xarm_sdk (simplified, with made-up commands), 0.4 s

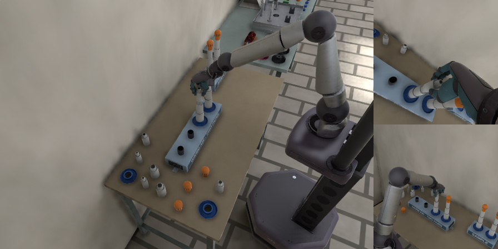R 594 172 1019, 4 -1 -100, 96 27 4, 18, tips 16 28 124, 24 62 126, 5 60 126, -11 43 56, -22 42 51. Base. Camera 15 886 1884, 44 -47 -77, -77 -64 -6
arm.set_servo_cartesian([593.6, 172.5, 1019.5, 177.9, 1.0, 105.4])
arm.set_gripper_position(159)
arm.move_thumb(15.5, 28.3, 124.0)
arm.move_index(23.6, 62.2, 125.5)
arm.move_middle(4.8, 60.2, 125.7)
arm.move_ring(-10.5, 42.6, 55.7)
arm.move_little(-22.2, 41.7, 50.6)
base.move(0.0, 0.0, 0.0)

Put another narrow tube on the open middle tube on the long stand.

arm.set_servo_cartesian([593.5, 172.4, 1007.6, 177.8, 1.1, 105.3])
arm.set_gripper_position(25)
arm.move_thumb(17.6, 60.3, 111.0)
arm.move_index(21.0, 43.7, 118.5)
arm.move_middle(5.1, 42.6, 116.7)
arm.move_ring(-10.7, 42.8, 55.6)
arm.move_little(-21.5, 41.7, 51.3)
